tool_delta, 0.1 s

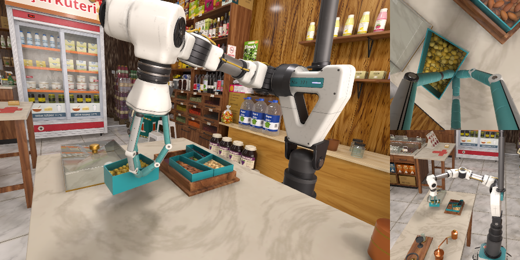R -110 197 408, -16 98 15, 69 22 -69, 0, tips 0 -7 199, 5 5 199, -4 5 200. Base. Camera 277, 1 23 97, 100 -6 0

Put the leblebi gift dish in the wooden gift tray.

R517480477501492463514t500517493i483488491m518487491 B500500500
